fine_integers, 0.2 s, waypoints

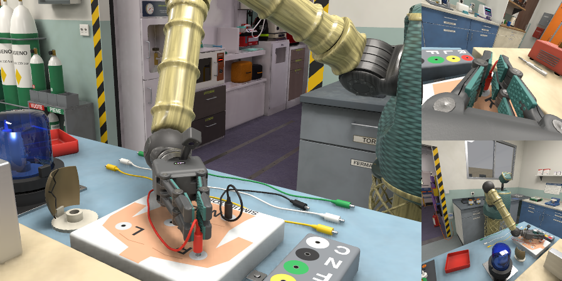R 857 -213 91, 64 77 -9, 77 -64 1, 12. Base. Camera 1273 105 360, -78 -55 -29, -58 82 0
85697,-21300,9133,-17835,-8424,-16379,1160,0,0,0

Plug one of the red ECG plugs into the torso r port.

85533,-21416,7333,-17984,-8442,-16231,9,0,0,13
